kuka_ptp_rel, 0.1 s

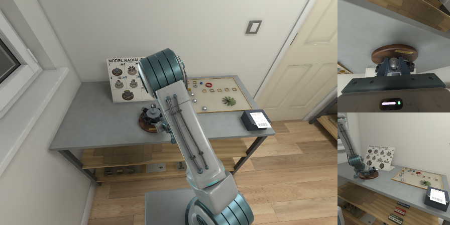R joints -30 44 -19 131 153 38 24, 547 144 58, 59 28 -75, -42 91 1, 29. Torso joints 518. Base. Head -5 48. Camera 2 143 768, 67 -6 -74, -9 -100 0

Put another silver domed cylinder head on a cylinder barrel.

PTP_REL {A1 0.00, A2 -0.02, A3 0.00, A4 0.05, A5 0.01, A6 0.05, A7 -0.03}
GRIP(43.8)
